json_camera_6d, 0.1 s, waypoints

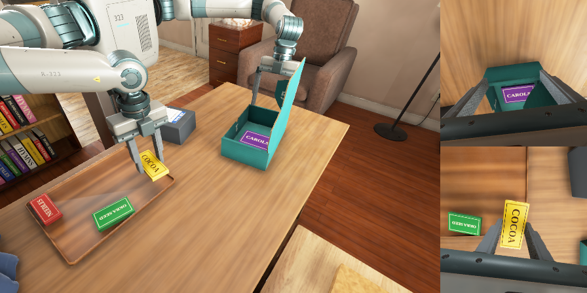R -193 45 623, -2 76 65, 74 -43 51, 50. L 186 -152 844, -14 88 45, 90 31 -32, 118. Base. Camera 522, 2 -75 -66
{"right": {"position": [-0.193, 0.045, 0.623], "rotation": [-0.670, -0.493, 0.555, 0.742, -0.429, 0.515], "gripper": 0.050}, "left": {"position": [0.186, -0.152, 0.844], "rotation": [0.421, -0.359, 0.833, 0.896, 0.306, -0.321], "gripper": 0.118}, "base": [0.000, 0.000, 0.000]}

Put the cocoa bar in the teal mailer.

{"right": {"position": [-0.132, -0.001, 0.627], "rotation": [-0.658, -0.504, 0.559, 0.752, -0.421, 0.507], "gripper": 0.047}, "left": {"position": [0.185, -0.143, 0.853], "rotation": [0.422, -0.357, 0.833, 0.896, 0.304, -0.323], "gripper": 0.119}, "base": [0.000, 0.000, 0.000]}
